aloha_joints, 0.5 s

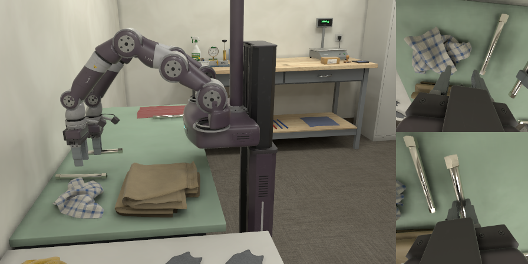R joints -19 54 3 85 0 38 16, 515 -33 226, 1 0 -100, 4 -100 0, 18. L joints -3 50 -2 90 0 42 -2, 529 164 270, -1 0 -100, -9 -100 0, 50. Torso joints 718. Base. Camera 186 1350 759, -6 -94 -32, -100 7 -2
[-0.057, 0.870, -0.032, 1.570, -0.007, 0.740, -0.031, 0.53, -0.330, 0.949, 0.045, 1.477, 0.004, 0.662, 0.285, 0.19, 0.718, 0.000, 0.000, 0.000]

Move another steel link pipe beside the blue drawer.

[-0.109, 0.940, -0.041, 1.487, -0.006, 0.761, 0.020, 0.53, -0.264, 0.846, 0.079, 1.599, 0.006, 0.612, -0.024, 0.10, 0.718, 0.000, 0.000, 0.000]
